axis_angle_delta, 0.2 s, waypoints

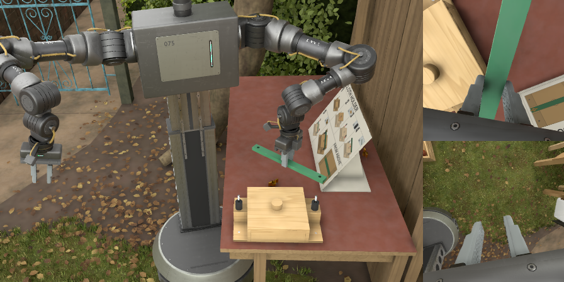R 419 -516 1133, 0 -27 -96, 2 -96 27, 31. L 330 309 971, 0 0 -100, -61 79 0, 27. Base. Camera 1477 -125 1968, -80 11 -59, 17 98 -5

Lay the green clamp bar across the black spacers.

right position: 0.0 0.0 0.0
left position: 3.0 -2.0 0.1; rotation: -0.04 -0.03 1.00 9.5; gripper: 0.0
base: 0.0 0.0 0.0
